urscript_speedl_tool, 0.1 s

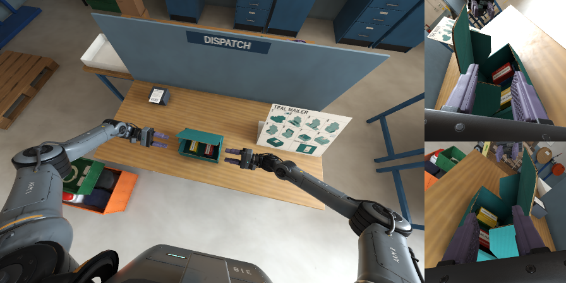R 79 715 200, -95 21 24, 1 -73 69, 44. L -253 716 276, 96 22 -19, -29 73 -62, 44. Base. Head 10 69. Camera 1720, 0 93 36, 100 0 0

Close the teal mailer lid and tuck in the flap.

speedl(in_tool([0.053, 0.188, 0.050, -0.50, 0.66, 0.64]), a=5) # right
rq_move(135) # right
speedl(in_tool([0.052, -0.180, 0.051, 0.46, 0.64, -0.64]), a=5) # left
rq_move(135) # left
set_base([0.000, 0.000, 0.00])
set_head([0.00, 0.00])
